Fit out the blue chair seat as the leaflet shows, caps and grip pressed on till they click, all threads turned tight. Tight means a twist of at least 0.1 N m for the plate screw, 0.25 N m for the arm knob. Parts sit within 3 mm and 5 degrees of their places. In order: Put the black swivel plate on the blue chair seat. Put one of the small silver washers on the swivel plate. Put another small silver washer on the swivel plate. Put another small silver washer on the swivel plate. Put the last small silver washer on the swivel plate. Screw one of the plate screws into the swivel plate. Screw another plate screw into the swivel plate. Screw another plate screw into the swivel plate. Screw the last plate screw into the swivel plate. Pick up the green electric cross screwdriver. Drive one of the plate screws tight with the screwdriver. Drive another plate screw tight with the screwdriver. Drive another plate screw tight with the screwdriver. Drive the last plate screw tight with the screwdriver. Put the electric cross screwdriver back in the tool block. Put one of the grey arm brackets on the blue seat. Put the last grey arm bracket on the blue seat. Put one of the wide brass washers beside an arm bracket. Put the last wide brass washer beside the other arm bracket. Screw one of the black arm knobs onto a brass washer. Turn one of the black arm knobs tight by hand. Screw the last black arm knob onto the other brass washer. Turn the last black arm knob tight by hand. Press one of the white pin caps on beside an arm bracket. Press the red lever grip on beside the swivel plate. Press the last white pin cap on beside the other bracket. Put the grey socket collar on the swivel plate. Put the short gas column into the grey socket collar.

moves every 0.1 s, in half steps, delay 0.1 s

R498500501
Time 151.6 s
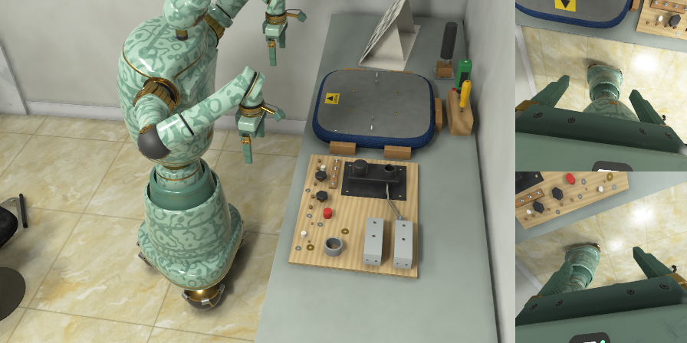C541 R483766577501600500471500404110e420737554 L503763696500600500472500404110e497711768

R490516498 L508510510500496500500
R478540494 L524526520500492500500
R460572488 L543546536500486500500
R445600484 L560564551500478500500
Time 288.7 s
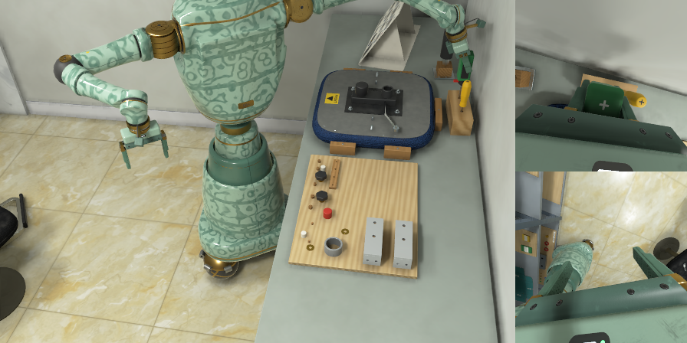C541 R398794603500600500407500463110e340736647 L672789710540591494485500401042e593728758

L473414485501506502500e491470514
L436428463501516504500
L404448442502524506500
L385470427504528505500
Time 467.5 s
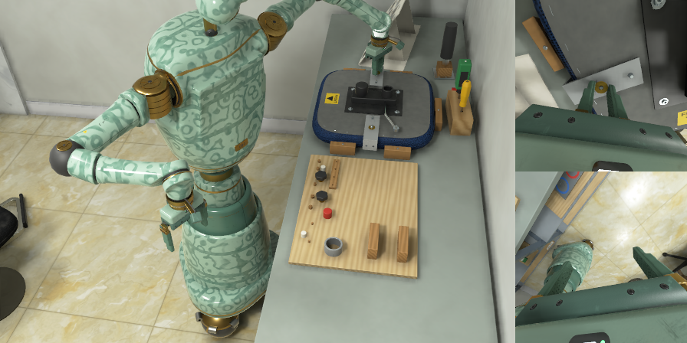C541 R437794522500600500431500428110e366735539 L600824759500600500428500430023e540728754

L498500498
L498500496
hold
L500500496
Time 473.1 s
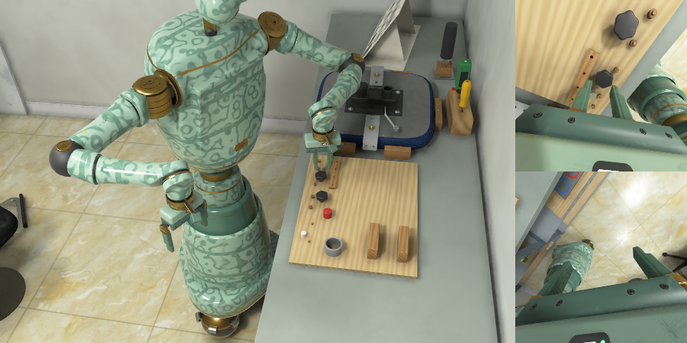C541 R437794522500600500431500428110e367735538 L534826622501600501400501495034e565771688

hold
L500500502
L500500500500500500517
hold
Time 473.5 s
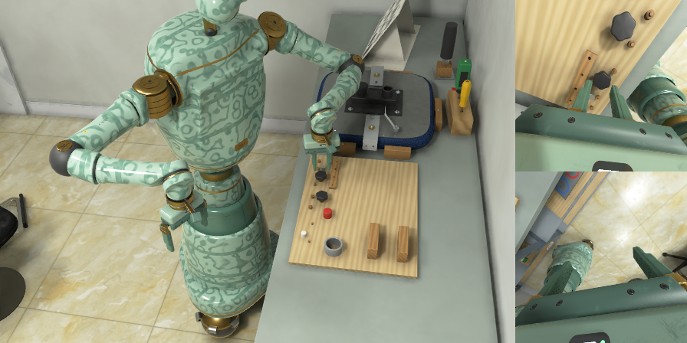C541 R437794522500600500431500428110e367735538 L534826621501600500400501495034e564771687

hold
hold
L500502502
L498520502
L498540502
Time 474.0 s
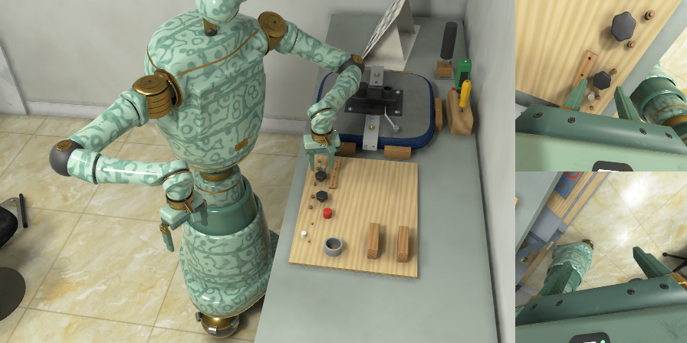C541 R437794522500600500431500428110e366735539 L534828621501600500400501495051e564772687

L498550502500500502500
L498546502
L498528502
hold
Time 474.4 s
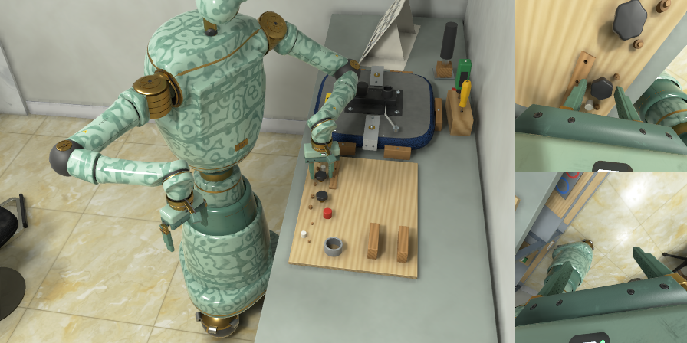C541 R437794522500600500431500428110e366735539 L534837622500600500400500495051e562776688

hold
hold
L500500500500500500460
L500500500500500500460
L498500500500500500490
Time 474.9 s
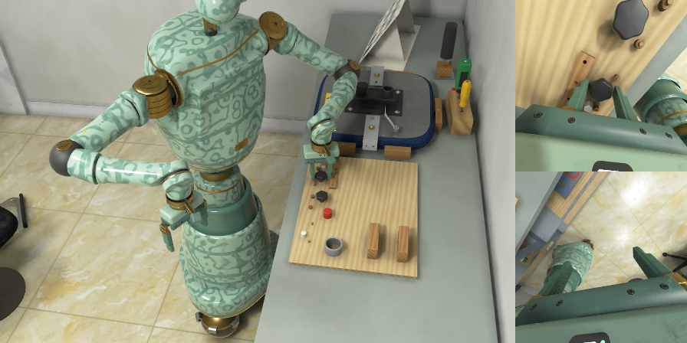C541 R437794522500600500431500428110e366735539 L534837622500600500400500495038e561777689

L498500500500500500490
L500488500500500500490
L500468500
L506440502500494500500
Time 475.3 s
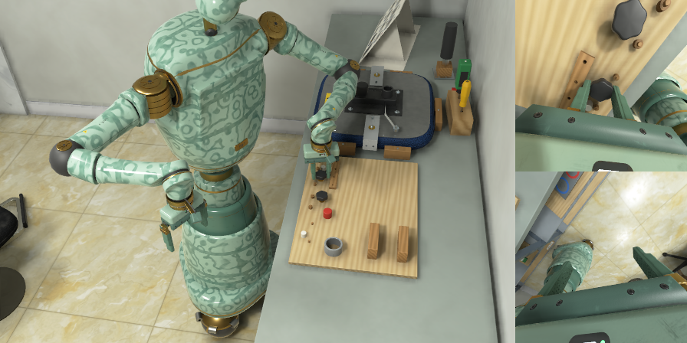C541 R437794522500600500431500428110e367735538 L534835622500600500400500495037e561777688

L516412509500486500500
L537402520500470500500
L561408533500450500500
L578428543500434502500
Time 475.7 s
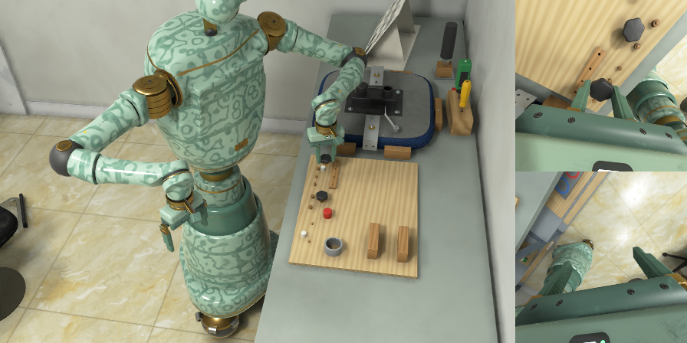C541 R437794521500600500431500428110e366735539 L539818624500600500402500480037e567767690

L584452554500424502500
L584476560500422500500
L579492563502422500500
L577500569500420500500
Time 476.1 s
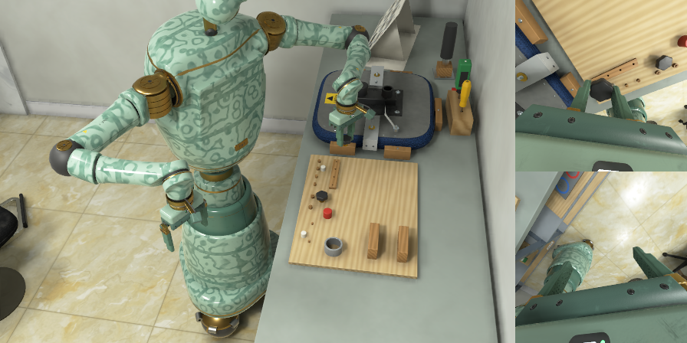C541 R437794522500600500431500428110e366735539 L558809637499600500432500426037e569753709

L571506573500420500500
L565510579500422500500
L561510583500422498500
L556510586500422498500
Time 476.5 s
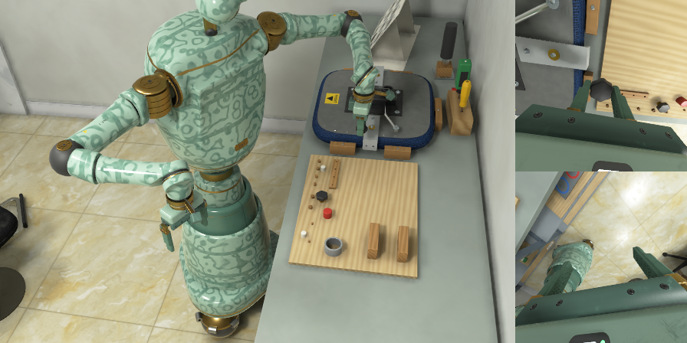C541 R437794522500600500431500428110e366735539 L573811653500600500485500401037e564747725

L550510588500424500500
L543508582500432500500
L529506567500446500500
L518504543500466500500
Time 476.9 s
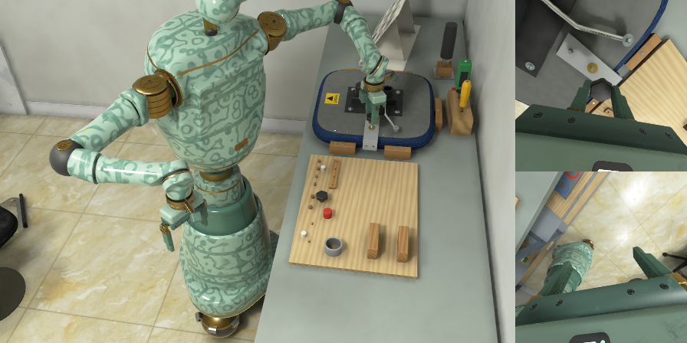C541 R437794522500600500431500428110e366735539 L582813670500600499534500406037e558741736

L507502520500486500500
hold
hold
hold
L500500498500500500500
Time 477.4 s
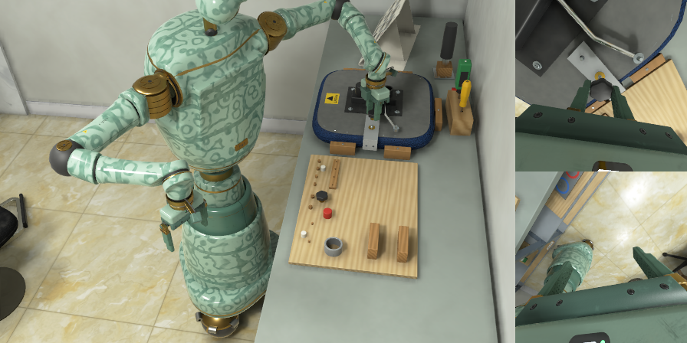C541 R437794522500600500431500428110e366735539 L583814672500600500540500408037e557740738

L500502500
L498516502
L496530504
L498532504
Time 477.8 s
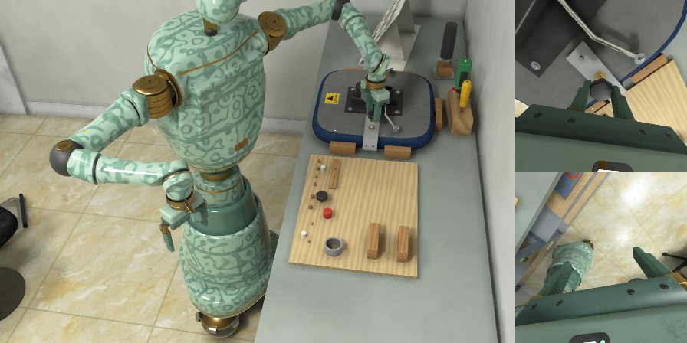C541 R437794522500600500431500428110e367735538 L583817673500600500540500408037e557741737

L500524504
L500518502
L498512500
L498506500
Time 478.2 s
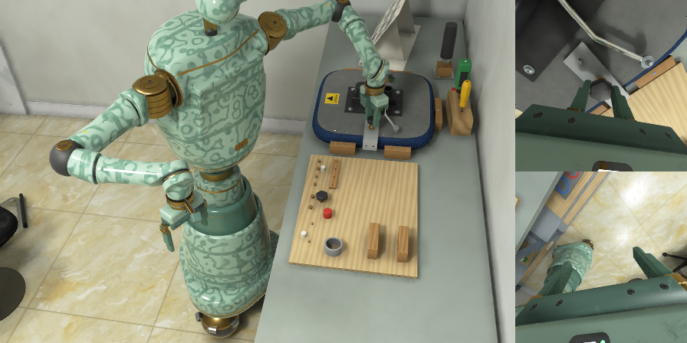C541 R437794522500600500431500428110e367735538 L583821673500600500540500408037e558741737

hold
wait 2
L500500502502500500500
hold
L500502500
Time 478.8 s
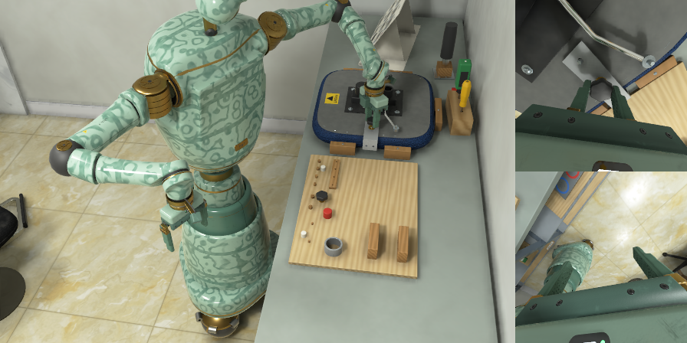C541 R437794522500600500431500428110e366735539 L582822673500600500540500408037e558742736

L500502502
L500504502
hold
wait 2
Le498508502
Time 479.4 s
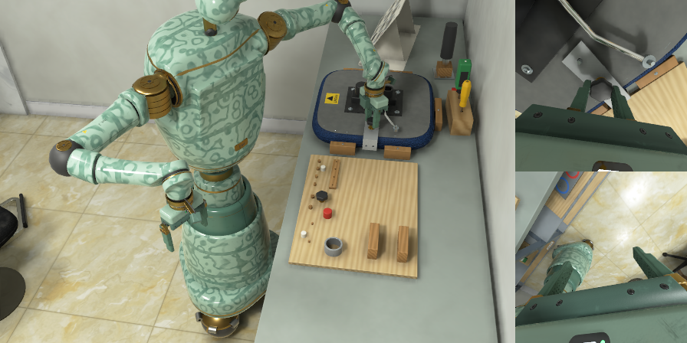C541 R437794522500600500431500428110e366735539 L582822673500600500540500408037e558742736

hold
Le496516502
hold
Le494516504
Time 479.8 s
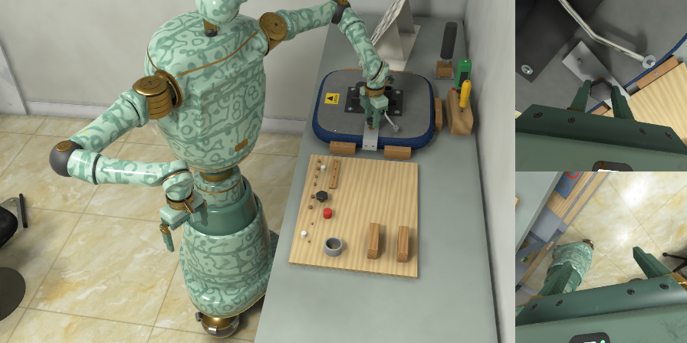C541 R437794522500600500431500428110e366736539 L582822673500600500540500408037e557744737

Le494518504
Le492522506
Le492524504
Le490530504
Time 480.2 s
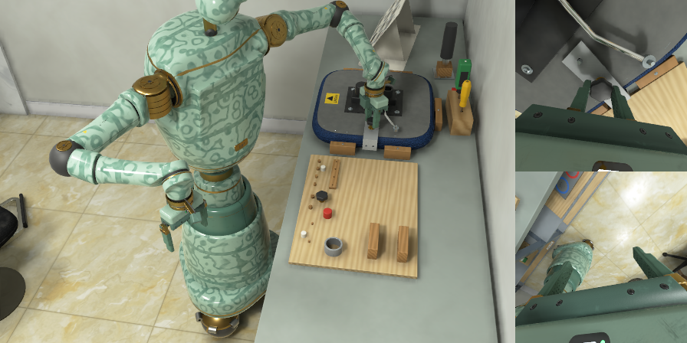C541 R437794522500600500431500428110e366735539 L582822673500600500540500408037e556747737

Le488534503
Le486540503
L500504502500502500500e484546501
L500504502500538500500e484540501
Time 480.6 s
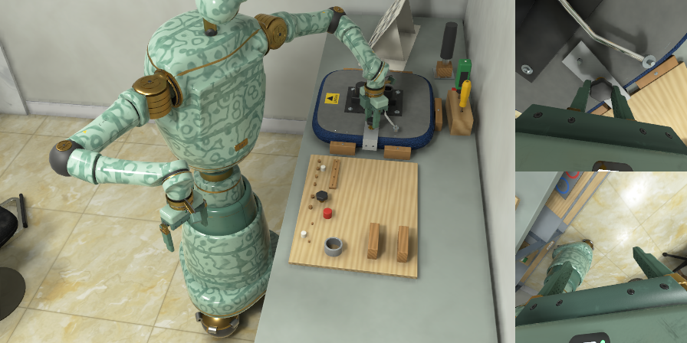C541 R437794522500600500431500428110e366735539 L582822673500600500540500408037e554754738

L500504502500586500500
L500504502500612500500e492518500
L502504502502618498500
L500504502502620498500e492518500
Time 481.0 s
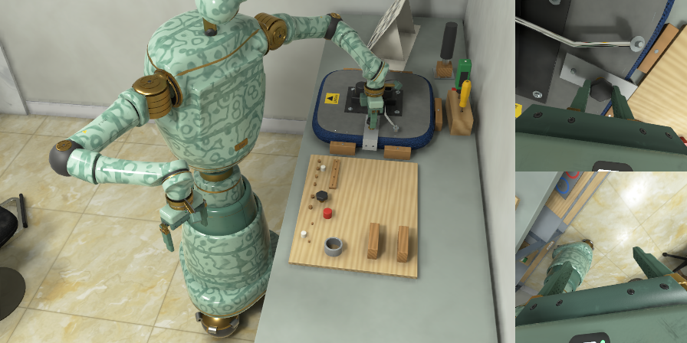C541 R437794522500600500431500428110e366735539 L582822673500600500491500400037e552759738

L500504502502620500500
L500504502502620498500e492520498
L500504502502622498500
L500504502502620498500e492522496
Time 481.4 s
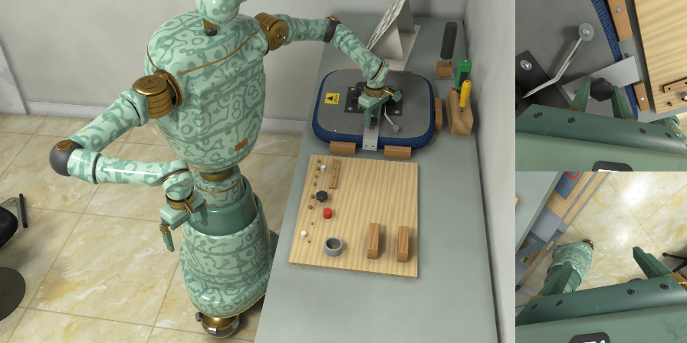C541 R437794522500600500431500428110e367735538 L582822673500600500418499443037e551762738

L500504502502620498500
L500504500502620498500e492522496
L500504500502620498500
L498504500502620498500e488526496
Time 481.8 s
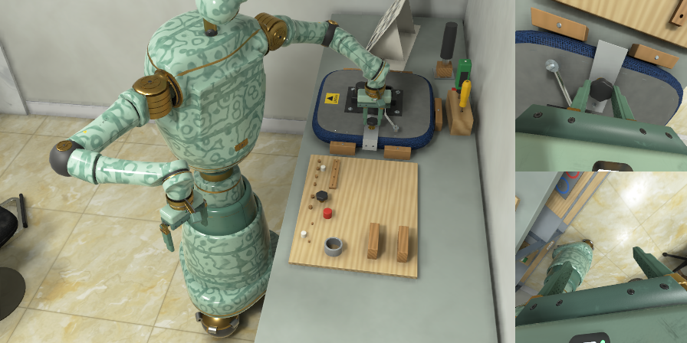C541 R437794522500600500431500428110e366736539 L583822673499600500403499526037e549766737

L498504502502622498500
L498504502500620498500
L498504502500620498500e488524496
L498504502500620498500
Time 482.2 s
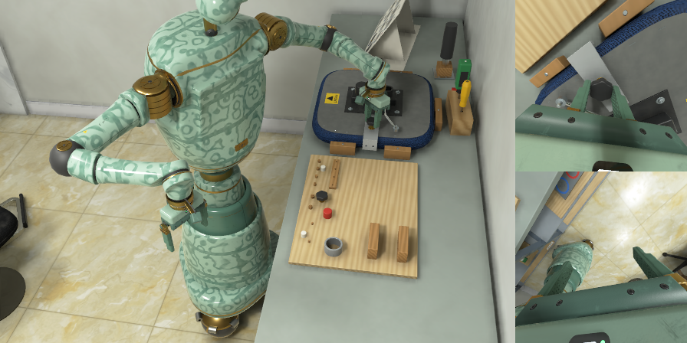C541 R437794521500600500431500428110e366735539 L583822673499600500457500590037e548770736

L498504502500620498500e484528493
L498504502500620498500
L498504502500622498500e484530491
L498504504500622498500
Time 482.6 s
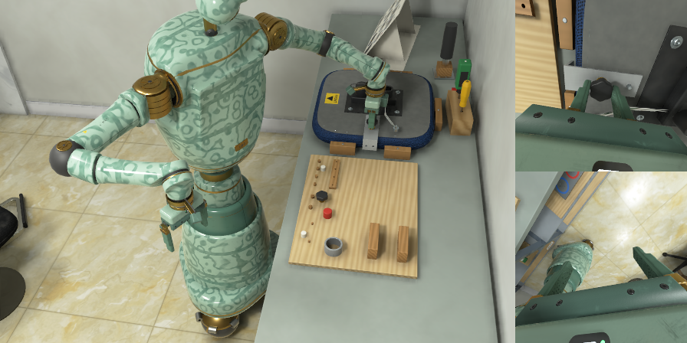C541 R437794521500600500431500428110e366735539 L583822673499600500551500586037e545776734

L498504504500620500500e484528491
L498504504500620500500
L498504504502616500500e485528487
L498504506502582500500
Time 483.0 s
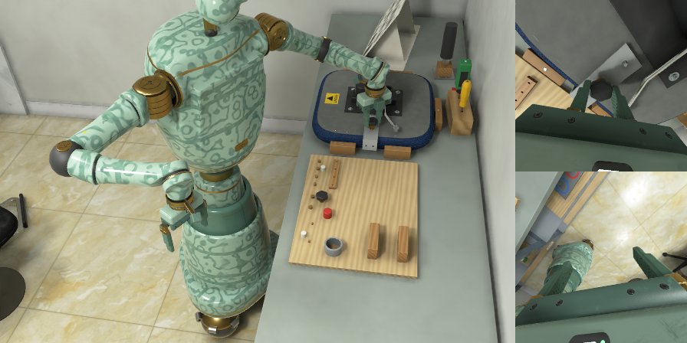C541 R437794521500600500431500428110e366735539 L583822672500600500599500517037e543780732

L498504506500536500500
hold
hold
L500500502
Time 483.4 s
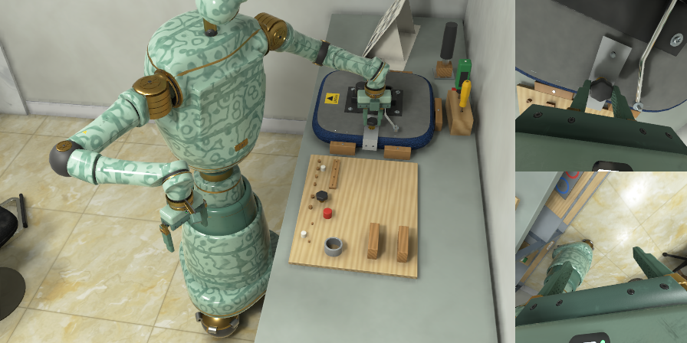C541 R437794521500600500431500428110e366735539 L583822672500600500600500491037e543782731

hold
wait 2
L500500500
hold
hold
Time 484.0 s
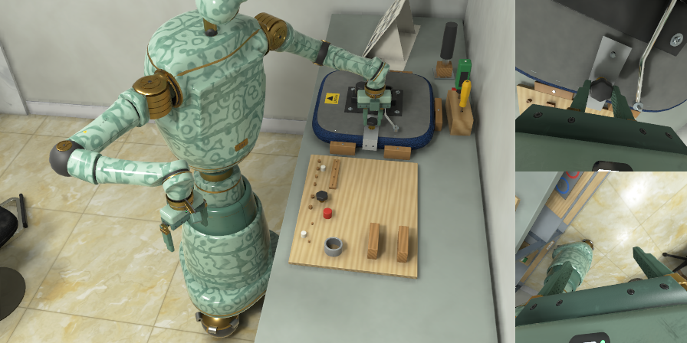C541 R437794522500600500431500428110e367735538 L583822672499600500600500491037e543781731

hold
hold
L500502504500454500511
L498504504500406500500e503484512
L500504504500386498500
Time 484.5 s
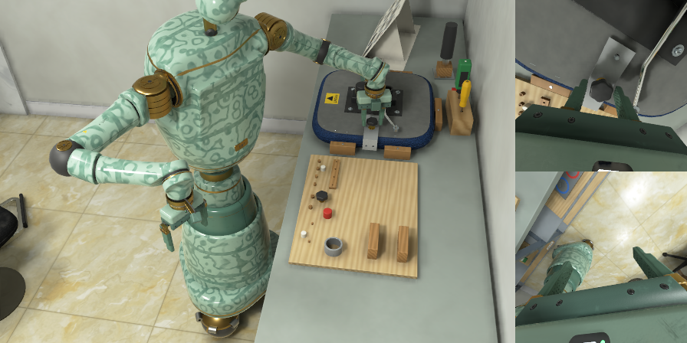C541 R437794522500600500431500428110e367735539 L583823673499600500599501513048e543781732

L500500502500384498500e508482510
L500498500498384500500
L498500500498384500500e510480510
L500500500498384500500
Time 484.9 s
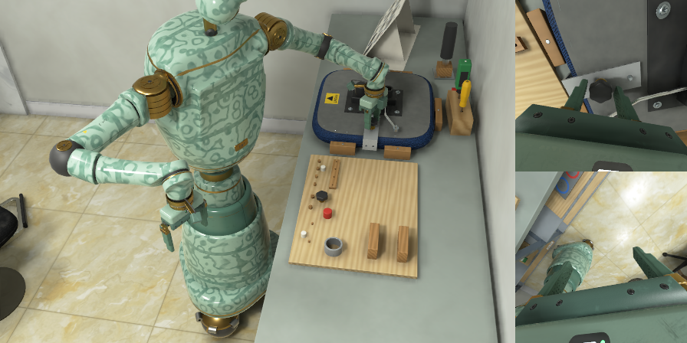C541 R437794522500600500431500428110e366736539 L583823673500600500547500588048e545775735

L500498500498384500500e508480506
L500498500500386500500
L500500500500386500500e508482504
L500500500498384500500
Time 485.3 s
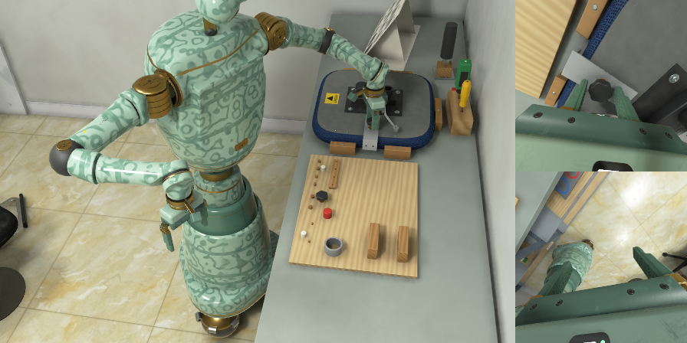C541 R437794522500600500431500428110e366735539 L583823673500600500465500594048e547771736

L500498500498384500500e508484506
L498498500498384500500
L498500500498384500500e508484502
L500500500498386502500
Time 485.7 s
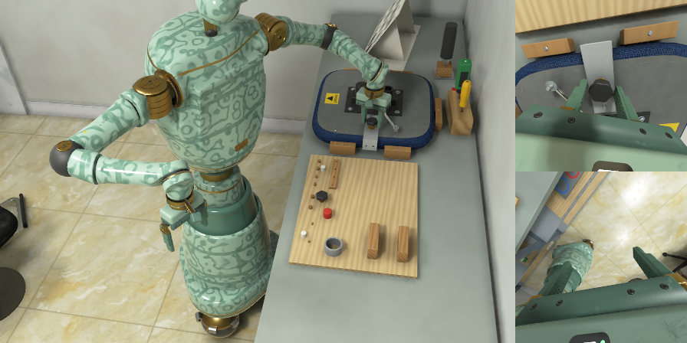C541 R437794522500600500431500428110e366736539 L583823673501600500411501545048e548768737

L500498500498384502500e508484500
L500498500500384500500
L500498500500384500500e506486502
L500500500498386500500
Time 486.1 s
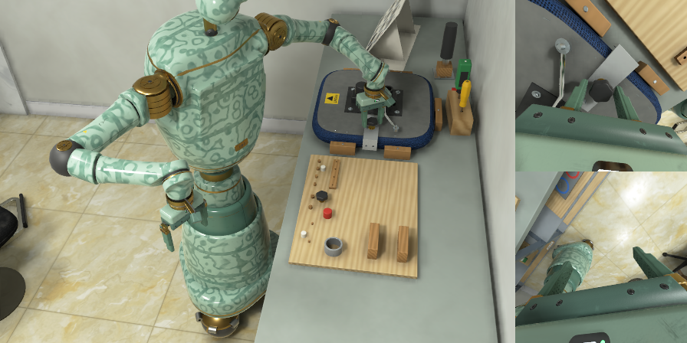C541 R437794522500600500431500428110e366735539 L583823673500600500412500453048e550763738

L498500502498386500500
L500498502498384500500e504488502
L500498500498384500500
L500500500498384502500
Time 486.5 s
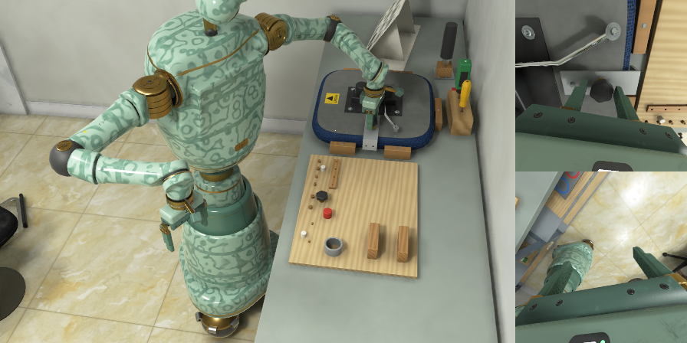C541 R437794522500600500431500428110e367735538 L583823673500600500477500403048e551761738

L500500500498386502500
L498500500500384500500e504492500
L500498500500384500500
L500498500498386500500
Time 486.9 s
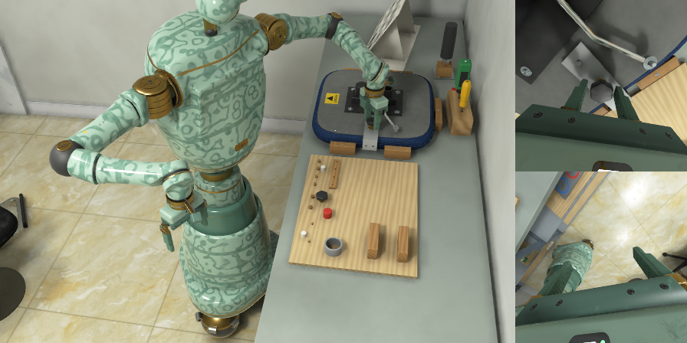C541 R437794522500600500431500428110e367736538 L582823673500600501549500413048e552758738

L500498500498394500500e502490502
L498500500500432500500
L500500500500474500500
hold
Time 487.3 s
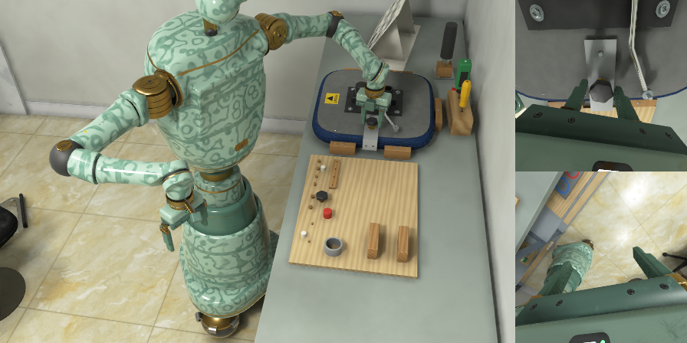C541 R437794522500600500431500428110e366735539 L582823673500600500590500457048e553757738

hold
hold
hold
L500498500500546500460
L498500500500594500460e496510500
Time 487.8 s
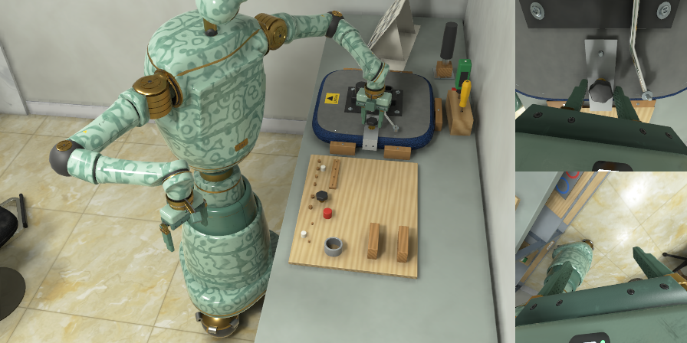C541 R437794522500600500431500428110e366735539 L583823673500600500589500454043e553757738

L498500500500614500490
L498500502502616500490
L498500502502616500490e494514500
L498500502502616500500
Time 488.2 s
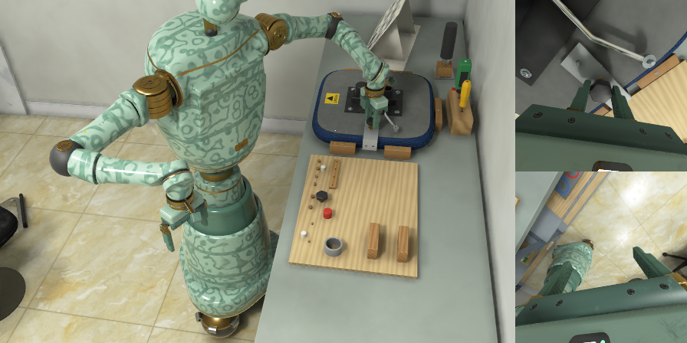C541 R437794522500600500431500428110e366735539 L583823673500600500527500404038e552758738

L498500502502616500500
L498500502502616498500e494514500
L498500502502616498500
L498500502502616498500e494518498
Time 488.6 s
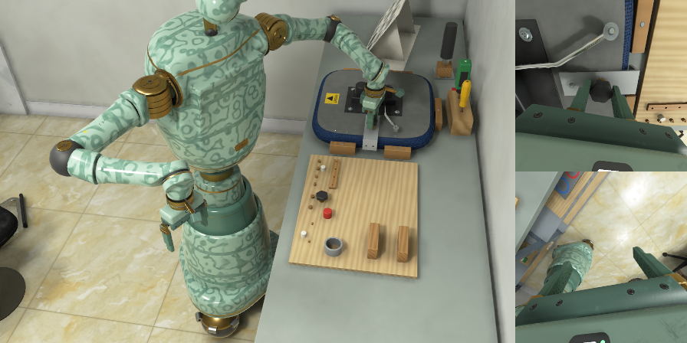C541 R437794522500600500431500428110e367735538 L583823673499600499437499422038e551762738

L500500502502616498500
L500500502502616498500e492516500
L500500502502616496500
L500500502502614496500e492518498
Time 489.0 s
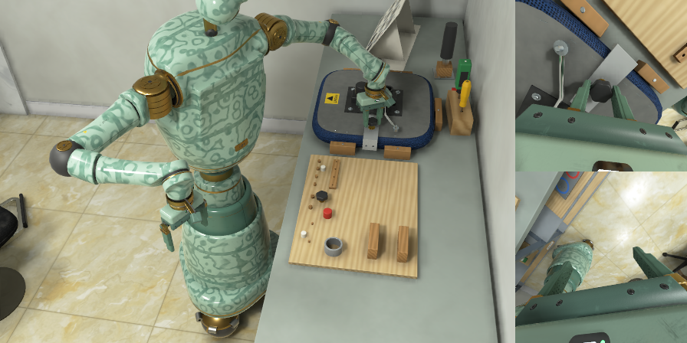C541 R437794522500600500431500428110e366735539 L583823673499600500400499496038e550765737

L500500502502616496500
L500500502500616496500e490520498
L500500502500616496500
L500500502500616496500e488520498
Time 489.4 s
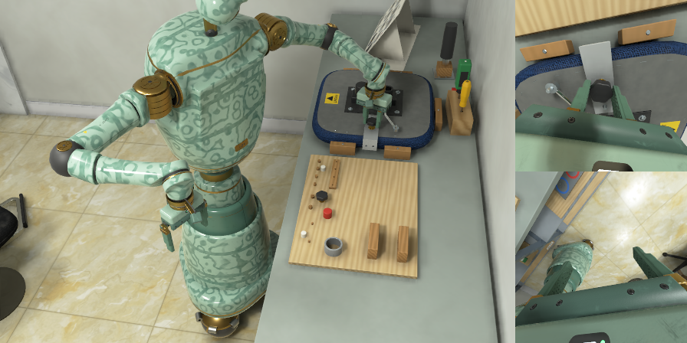C541 R437794521500600500431500428110e366736539 L583823673499600500431499572038e548769736

L500500502500616496500
L500500502500616498500e488524496
L500500502500616498500
L500500502500616498500e486524495
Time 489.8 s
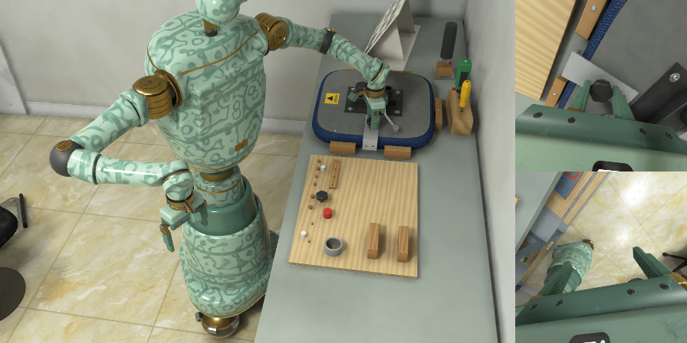C541 R437794522500600500431500428110e366735539 L583823673499600500498500600038e547772735

L500500502500616498500
L500500502500616498500e486524493
L500500502500616498500
L500500502500616500500e486524491
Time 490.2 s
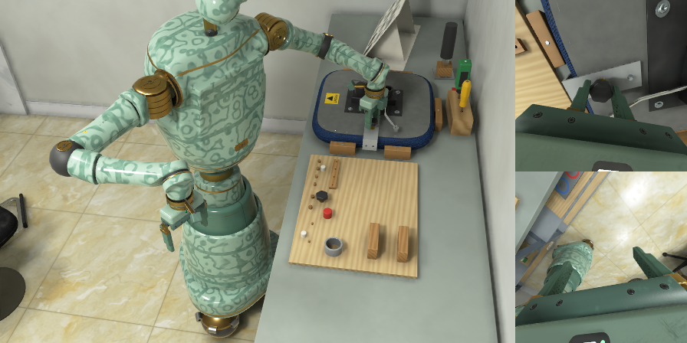C541 R437794521500600500431500428110e366736539 L583823673500600500580500559038e545777734

L498500502500616500500
L498500502500608500500e486524489
L498500502500568500500
L498500502500526500500
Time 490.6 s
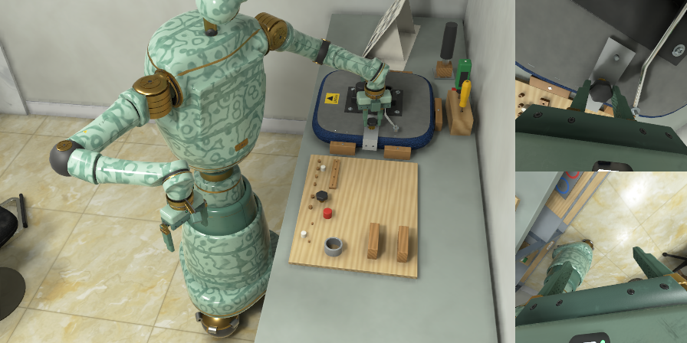C541 R437794521500600500431500428110e366735539 L583823673500600500600500496038e543781732

hold
hold
L500500502500500500500
hold
hold
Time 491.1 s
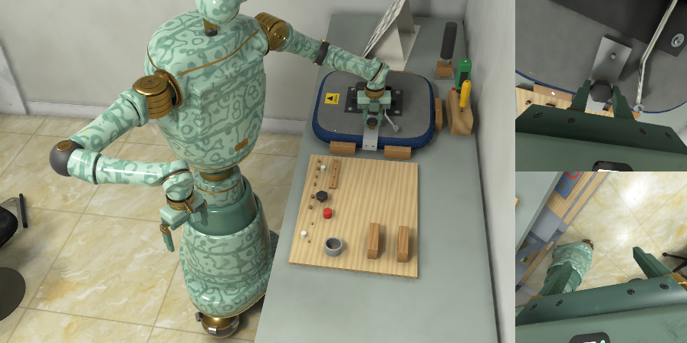C541 R437794522500600500431500428110e367735538 L583823673500600500600500490038e542781731

hold
L498500502500452500511
L498500502500404500500e507482512
L498500502498382500500
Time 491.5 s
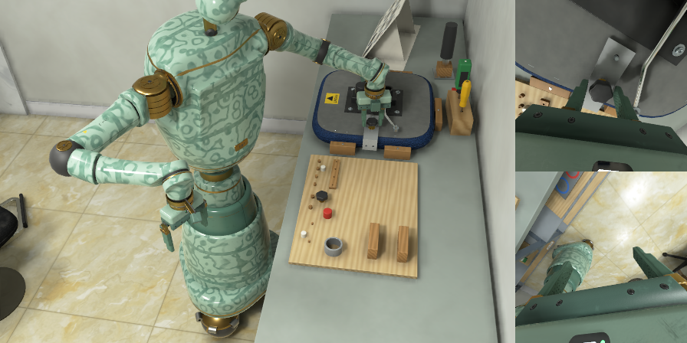C541 R437794522500600500431500428110e367735538 L582823673500600500597500523049e543779733

L500500500498384500500e508480510
L500498500500384500500
L500498500500384500500e510480508
L500498500498384500500
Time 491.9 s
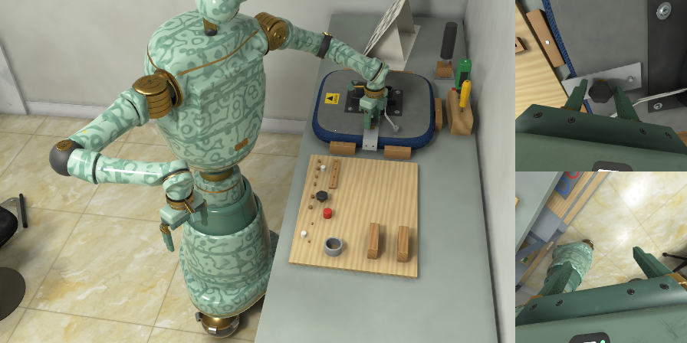C541 R437794522500600500431500428110e366735539 L582823673500600500556500583049e545776734

L500500500498384500500e506484506
L500498500500384500500
L500498500500386500500e510482504
L500500502500386500500
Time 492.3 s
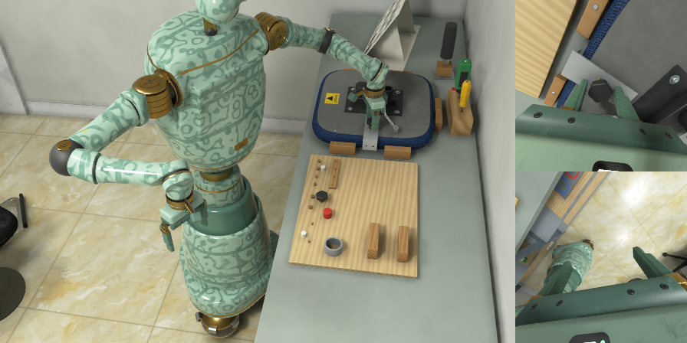C541 R437794522500600500431500428110e367735538 L583823673500600500465500594049e547771736

L500500500498384500500e506484506
L500498500498384500500
L498500500498384500500e506486502
L500500500500386500500
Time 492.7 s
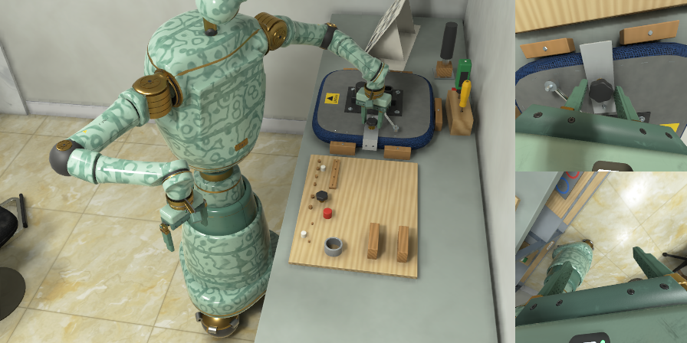C541 R437794522500600500431500428110e366735539 L583823673500600500410500545049e548768737

L500500500500386500500e506486504
L500498500498384500500
L498498500498384500500e506486502
L500498500498386500500
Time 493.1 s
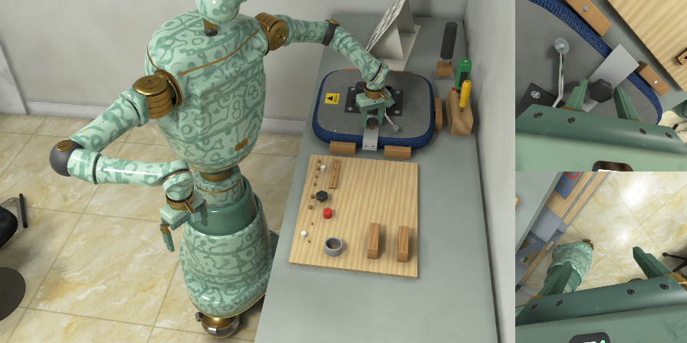C541 R437794522500600500431500428110e367735538 L582823673500600500407501463049e550764738

L500498500498386500500
L500498502498384502500e504488502
L500500500498384502500
L500500500500384500500
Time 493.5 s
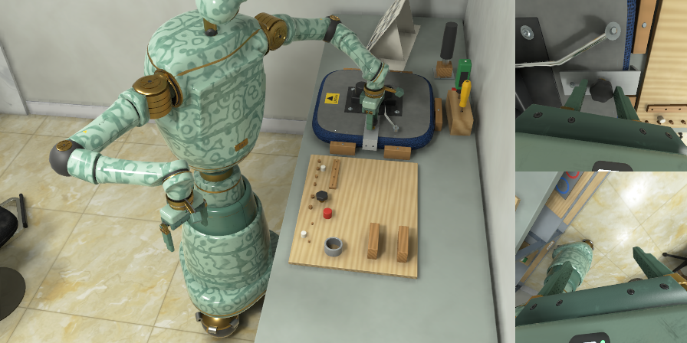C541 R437794522500600500431500428110e366735539 L583823673500600500467500406049e551761738

L500498500500384500500e504488502
L498500500498384500500
L498500502498384500500
L500498500498384500500
